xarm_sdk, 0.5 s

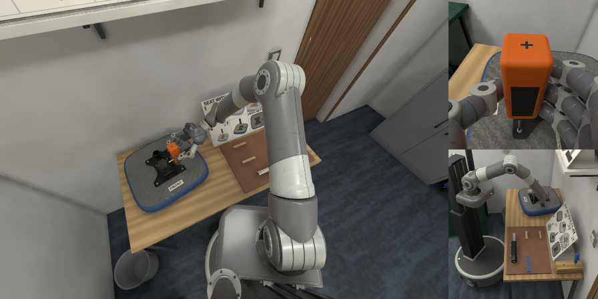R 414 427 237, -58 69 -43, 77 64 -1, 36, tips 0 -30 175, 30 28 178, 0 29 178, -30 29 178. Base. Head 5 57. Camera 9 162 932, 54 5 -84, 9 -100 0
arm.set_servo_cartesian([413.9, 426.9, 237.0, -178.1, -64.8, 128.1])
arm.set_gripper_position(198)
arm.move_thumb(0.0, -30.3, 174.9)
arm.move_index(30.3, 28.0, 178.3)
arm.move_middle(0.0, 28.5, 178.0)
arm.move_ring(-30.3, 29.0, 178.1)
base.move(0.0, 0.0, 0.0)
head.move(5.0, 57.5)

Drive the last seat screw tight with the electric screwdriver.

arm.set_servo_cartesian([414.2, 426.0, 231.1, -178.1, -64.4, 128.1])
arm.set_gripper_position(115)
arm.move_thumb(0.0, -2.5, 164.0)
arm.move_index(30.3, 12.0, 173.4)
arm.move_middle(0.0, 12.3, 172.7)
arm.move_ring(-30.3, 11.6, 172.8)
